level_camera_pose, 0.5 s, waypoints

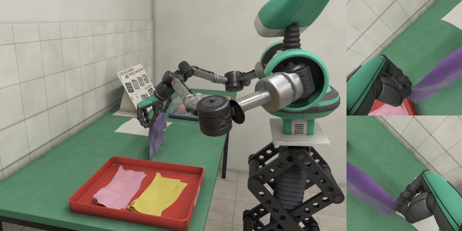R -48 416 1391, -3 100 -1, -99 -2 10, 0, tips 16 31 123, 21 44 123, 5 43 124, -13 47 122, -28 49 109. L -95 417 1197, -2 100 2, 94 2 -33, 0, tips 15 -35 123, 21 -47 124, 4 -44 124, -13 -47 121, -28 -49 109. Base. Camera 585, 1 30 95, 100 -2 0
R488604598497600499401498510000t500500500i500500500m500500500r500500500l500500500 L476604549498600502594502467000t500500500i500500500m500500500r500500500l500500500 B500500500

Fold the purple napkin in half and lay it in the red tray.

R489596598497600499401498510000t504533485i497482490m500493496r500501500 L477596549498600502594502467000t505467484i496520489m501508495r500499500
